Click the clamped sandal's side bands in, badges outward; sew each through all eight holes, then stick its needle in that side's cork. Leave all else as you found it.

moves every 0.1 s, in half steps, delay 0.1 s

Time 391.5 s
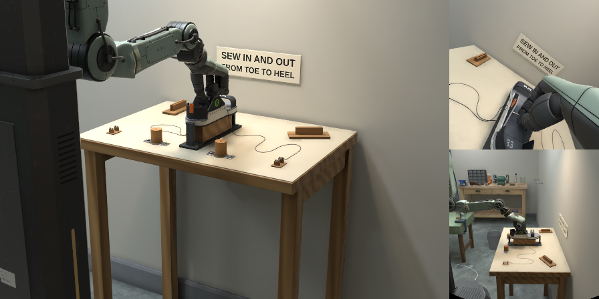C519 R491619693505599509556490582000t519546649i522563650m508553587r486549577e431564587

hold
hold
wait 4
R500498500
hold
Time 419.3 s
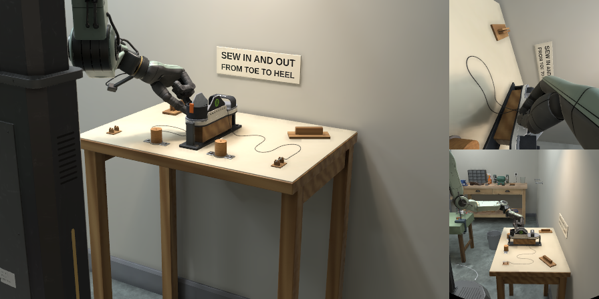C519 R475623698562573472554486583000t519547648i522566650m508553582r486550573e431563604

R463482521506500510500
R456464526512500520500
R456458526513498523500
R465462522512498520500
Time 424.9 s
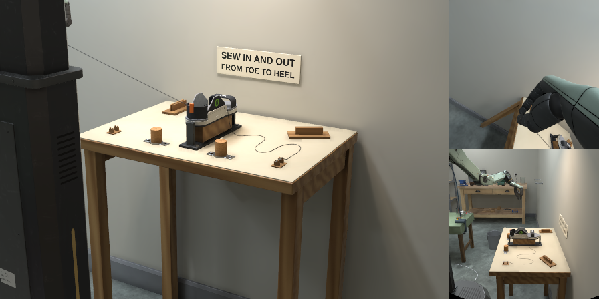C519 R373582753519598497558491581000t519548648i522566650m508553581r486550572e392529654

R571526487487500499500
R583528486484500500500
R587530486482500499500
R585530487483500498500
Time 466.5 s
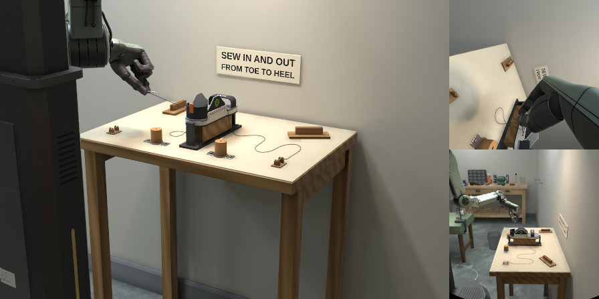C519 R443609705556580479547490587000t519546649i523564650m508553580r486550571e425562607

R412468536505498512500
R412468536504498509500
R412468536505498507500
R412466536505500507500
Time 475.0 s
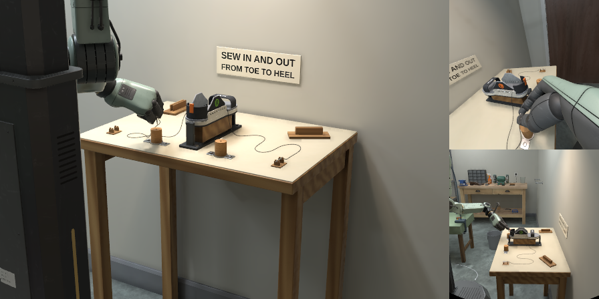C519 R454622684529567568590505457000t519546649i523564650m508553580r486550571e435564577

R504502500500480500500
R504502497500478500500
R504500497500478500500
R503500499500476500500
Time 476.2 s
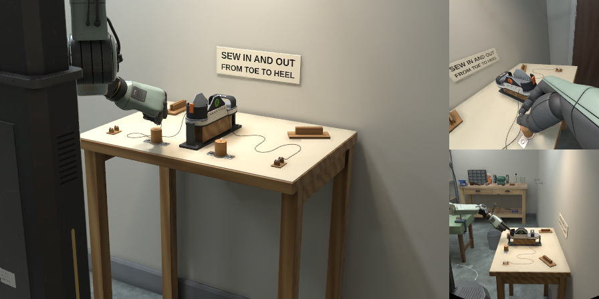C519 R455623684509567574598505483000t519546649i523564650m508553580r486550571e437561564

R502506501500506509500
R502506501500504509500
R500502500501502507500
hold
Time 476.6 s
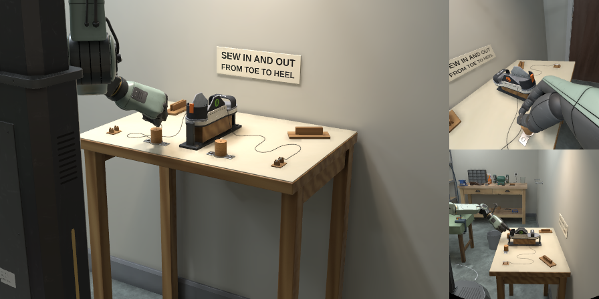C519 R455624684507567573597512480000t519546649i523564650m508553580r486550571e436562565

R500500500
hold
hold
hold
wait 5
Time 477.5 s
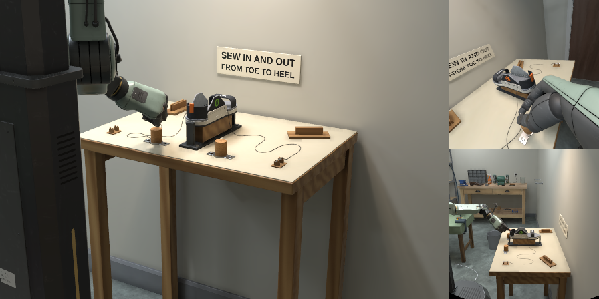C519 R455624684507567574597512480000t519546649i523564650m508553580r486550571e436562565

R498502499
R499506497
R499508497
R501506498
R500504500
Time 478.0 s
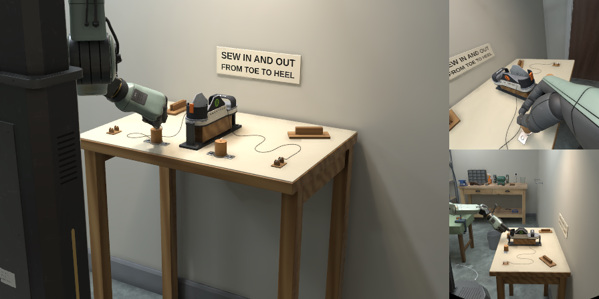C519 R454625684507567574597512480000t519546649i523564650m508553580r486550571e436562565

hold
hold
hold
R500504500t502510497i501492497m500500499
R500510500t502512496i502489496m500501498r500501499
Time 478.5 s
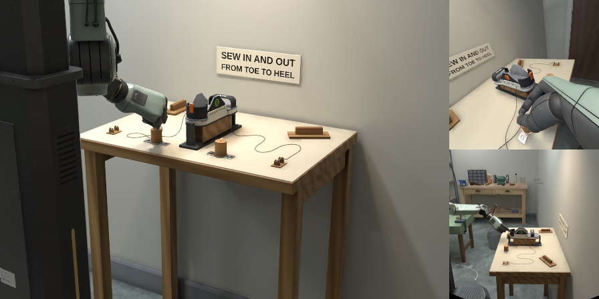C519 R454626684507567574597512480000t519546649i523564650m508553580r486550571e436562565

R502510501t502512496m500501497r500501498
R500510500i501489496m500501497r500501497
R500510500
R500508500m500500498
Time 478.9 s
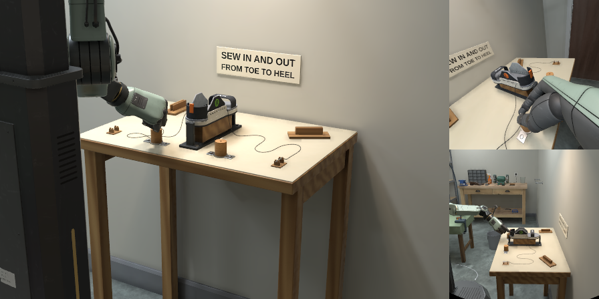C519 R454628684507567574597512480000t519547648i522564650m508554577r486551568e436562566

hold
hold
R500502500
R500500500
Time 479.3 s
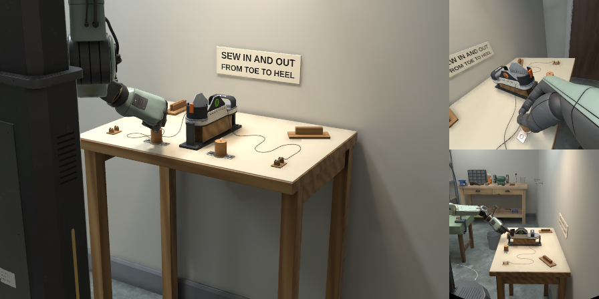C519 R455628684507567574597512480000t519547648i522564650m508554576r486551568e436562566

R500498500
R500496500
R500496500
hold
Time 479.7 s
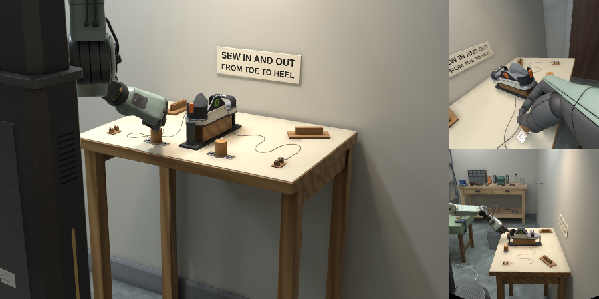C519 R455628684507567574597513480000t519547648i522564650m508554576r486551568e436562565

hold
hold
R500500500i502489496
Rt501507498i501493498m500500502r500499502
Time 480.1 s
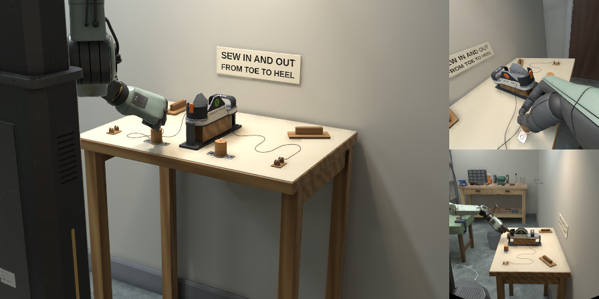C519 R455628684507567574597513480000t519547648i522564650m508554576r486551568e436562565

R500502500t501499499i500501499m500499505r500497507
Rt501494500i499507500m500497510r500498508
Rt501493500i499508500m500499511r500499507
Ri499507501r500500506
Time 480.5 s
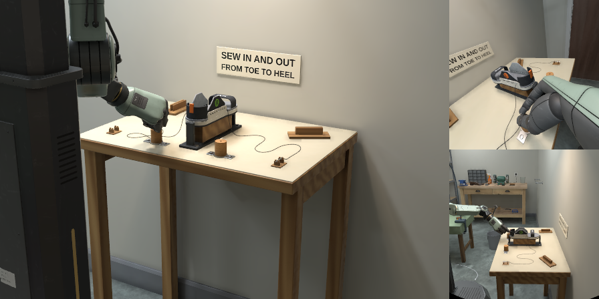C519 R455628684507567574597512480000t519544648i522568650m508552583r486549575e436562566

Ri500503500m500501504
Rt500500501
Ri500499500
Rt500501500
hold
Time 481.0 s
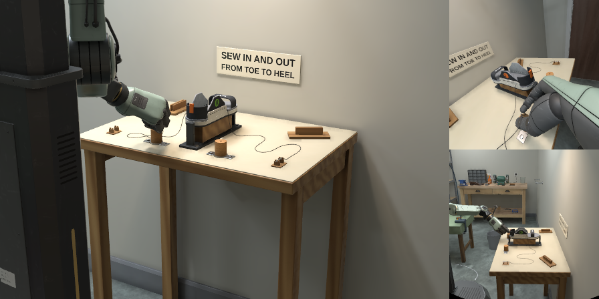C519 R455628684507567574597512480003t519540649i521572650m508552589r486549579e436562566

R500496500500502500500
R499478502500506500500
R499460506498506499500
R505452521493496496500
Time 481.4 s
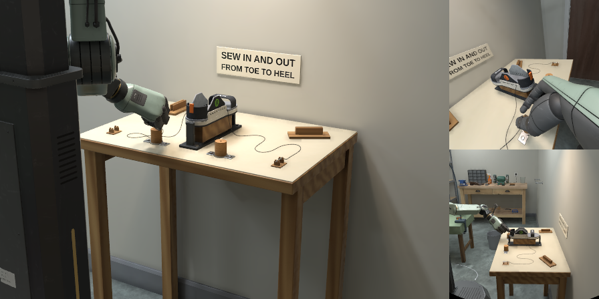C519 R454625684509567573597512477002t520541649i521572650m508552589r486549580e436562566

R513452535486482492500
R517456544482474490500
R518460546483472489500
R516462545483470489500
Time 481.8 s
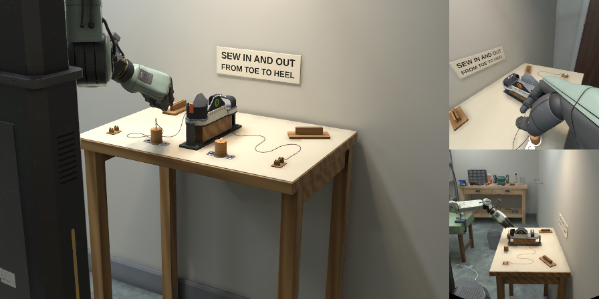C519 R457615692503575567599505490002t520541649i521572650m508552589r486549580e434562568

R516464541482470490500
R519466536482470490500
R521470528483470489500
R523472517483470489500
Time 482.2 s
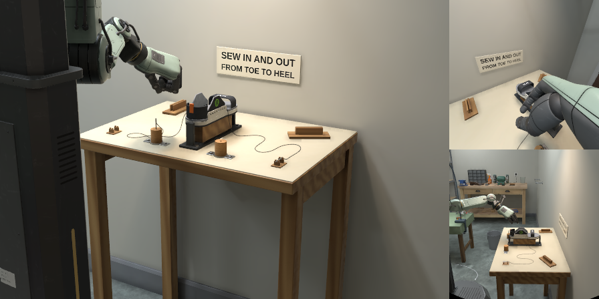C519 R460607700495583556599497513002t519541649i521572650m508552589r486549580e431563574

R524476506483470489500
R524478502483470489500
R525482496482472488500
R526486489481472489500
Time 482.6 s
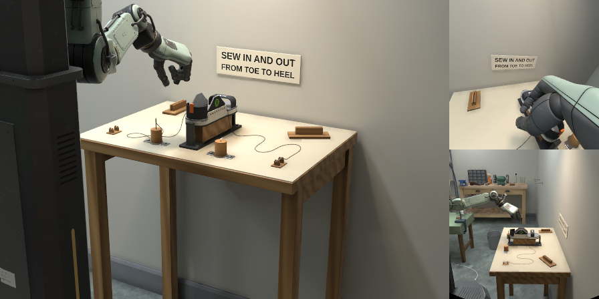C519 R466603701491590543593492536002t519541649i521572650m508552589r486549580e430564577

R529490484482470490500
R529492480482470490500
R530492475483470489500
R528492474483470489500
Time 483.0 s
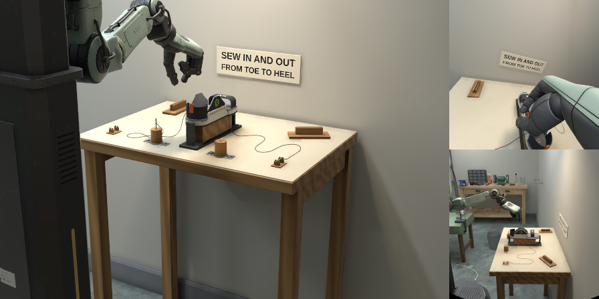C519 R471601697490595530583492555002t519541649i521572650m508552589r486549580e429564579

R529496472482470488500
R531496473483470489500
R531498473485468490500
R531500473488468489500
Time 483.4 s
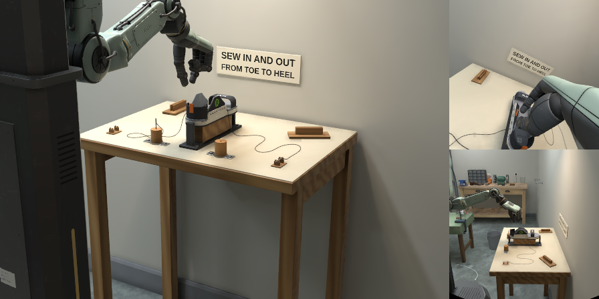C519 R479600690494599514565493575002t519541649i521572650m508552589r486549580e428564581

R530502471488468489500
R530502471490466490500
R530504471492466489500
R532506472494466490500
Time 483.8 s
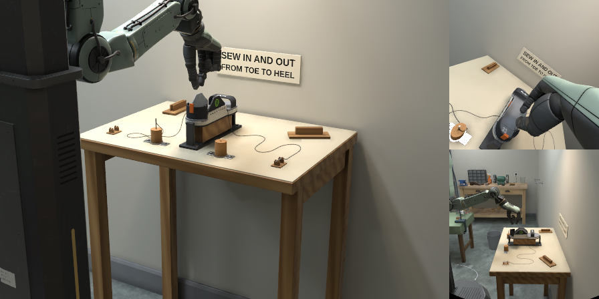C519 R485600684499600506546495589002t519541649i521572650m508552589r486549580e428564583

R533508470496466491500
R533508470496466491500
R532510472499466490500
R530512471500464491500
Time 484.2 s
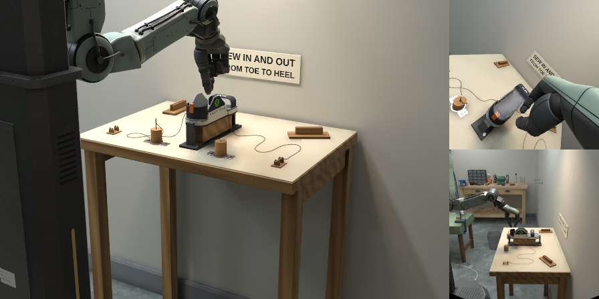C519 R493602677506600504518495598002t519541649i521572650m508552589r486549580e429564585

R530512471499464493500
R532512472501466494500
R532514472502466492500
R533516470500464491500
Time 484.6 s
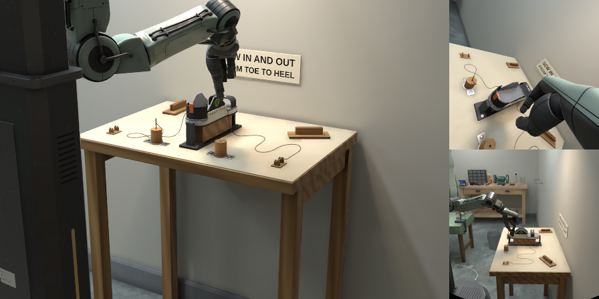C519 R500605671510599508491493599002t519541649i521572650m508552589r486549580e432564588

R534516471499464493500
R535522469498466495500
R539526467498466495500
R543530464497464496500
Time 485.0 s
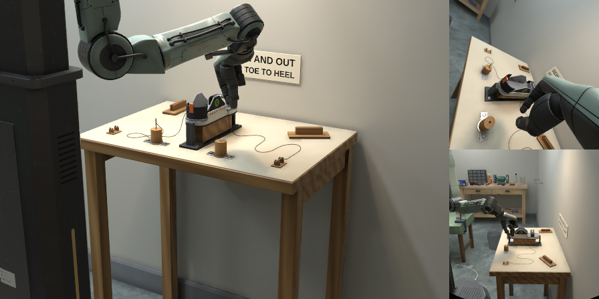C519 R507608665513598511467494594002t519541649i521572650m508552589r486549580e439564592

R544534462497464496500
R549542461495466497500
R552550460493466496500
R552554460492468498500
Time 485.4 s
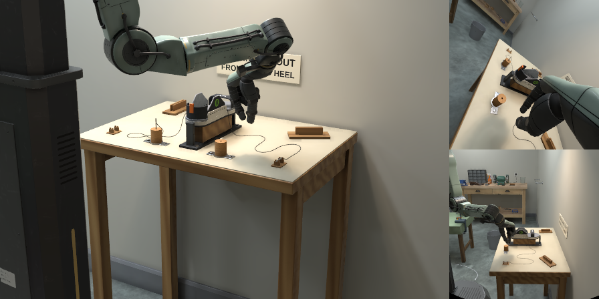C519 R519618656513598513440497580002t519541649i521572650m508552589r486549580e452562596

R552554460492470498500
R547550464492472498500
R540542469492476498500
R521524482
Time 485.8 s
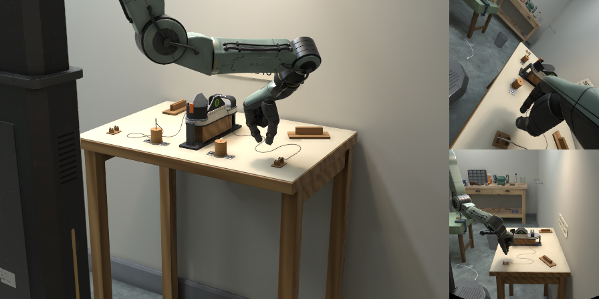C519 R529630648511599511423501564002t519541649i521572650m508552589r486549580e468557599

R506506494498496499500
hold
hold
hold
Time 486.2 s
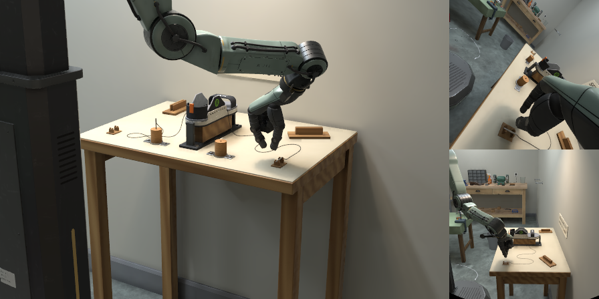C519 R531631646511599510421502561002t519541649i521572650m508552589r486549580e473555600

hold
hold
R517510494491502504500
R532522488484502509500
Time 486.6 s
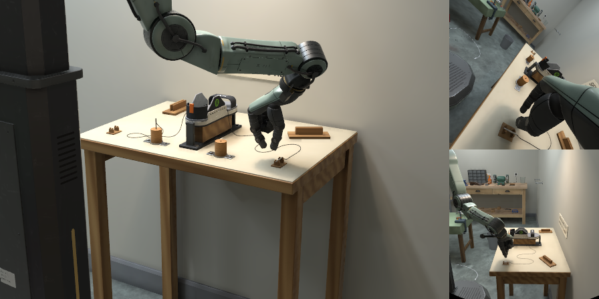C519 R531631646511599510421502561002t519541649i521572650m508552589r486549580e472555600

R535526487485500510500
R529526489487500507500
R516524493491500504500
R504518497
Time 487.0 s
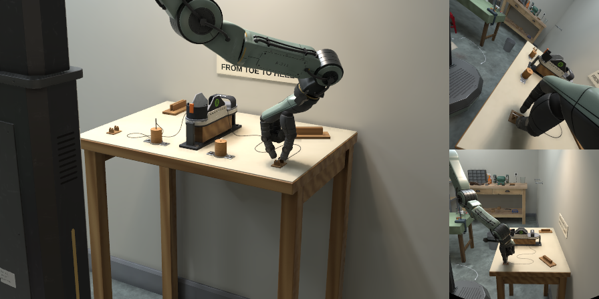C519 R538638643504600498421504561002t519541649i521572650m508552589r486549580e486547605

R498510499
hold
hold
hold
